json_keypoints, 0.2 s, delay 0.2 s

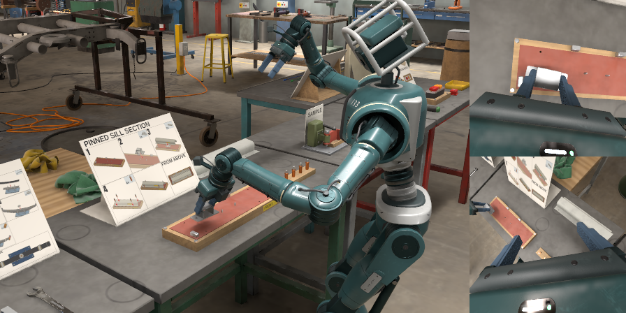R 458 -195 418, 55 30 -78, 48 -88 0, 110. L 545 342 103, 44 -26 -86, -52 -85 0, 45. Base. Camera 99 1772 816, 22 -91 -35, -97 -24 -1
{"right": {"points": [392.1, -230.5, 512.4, 426.6, -137.8, 418.4, 488.4, -252.2, 418.3]}, "left": {"points": [492.9, 374.0, 205.9, 528.2, 314.8, 102.5, 561.9, 369.9, 102.7]}, "base": [0.0, 0.0, 0.000]}

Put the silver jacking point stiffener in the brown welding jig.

{"right": {"points": [391.7, -230.7, 512.5, 426.3, -137.9, 418.5, 488.1, -252.3, 418.3]}, "left": {"points": [492.6, 373.9, 206.5, 530.5, 318.9, 103.1, 559.1, 365.7, 103.3]}, "base": [-2.0, -14.7, 0.022]}
